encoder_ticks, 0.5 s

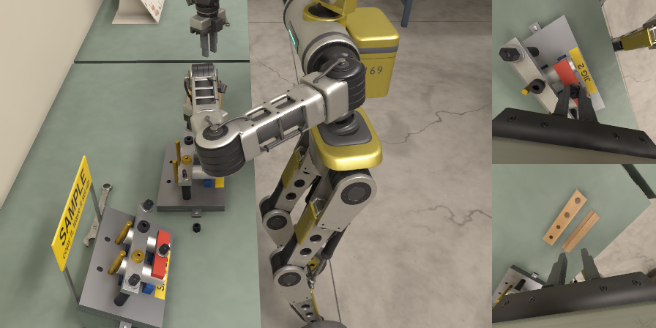R joints 70 88 -67 133 -89 93 89, 300 -330 172, 0 0 -100, -69 -72 0, 28. L joints 81 30 -92 120 80 -88 135, 332 65 104, 0 0 -100, -70 72 0, 16. Torso joints 436. Base. Camera 355 1099 924, -9 -76 -65, -99 12 0
2847,3045,1283,3559,1036,3104,3058,28,2965,2385,1001,3412,2954,1042,3581,16,436,0,0,2048

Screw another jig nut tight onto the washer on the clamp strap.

2847,3045,1282,3559,1036,3104,3058,28,2974,2385,991,3412,2957,1051,3317,0,436,0,0,2048
